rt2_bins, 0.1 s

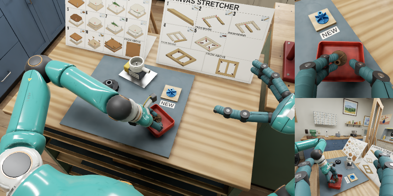R 412 -206 370, 37 93 -8, 93 -36 12, 126, tips 0 -75 146, 12 74 147, -12 74 147. L 446 19 51, 47 -27 -84, -50 -87 0, 23, tips 0 20 145, 12 -20 147, -12 -21 146. Base. Camera 16 -164 808, 54 26 -80, 38 -92 -5

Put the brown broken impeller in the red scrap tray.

0 128 128 128 128 128 128 0 128 128 128 128 128 128 128 128 128 128 128 136 128 128 128 210 128 128 128 128 128 128 128 128 128 128 128 128
